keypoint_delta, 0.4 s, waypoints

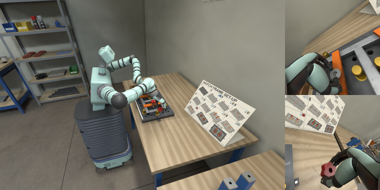R 100 639 795, -1 100 0, 76 1 -65, 35, tips 13 14 105, 18 61 105, 4 61 105. L 17 717 1120, 4 100 -8, -79 -2 -62, 12, tips 14 -21 91, 15 -55 91, 5 -38 54. Base. Camera 762, -3 54 84, 100 5 0

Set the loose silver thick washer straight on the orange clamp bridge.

R500500500512500491489500510t501515498i499491498m500495498 L500503500509500508490500493t500497499i501504498m500500500
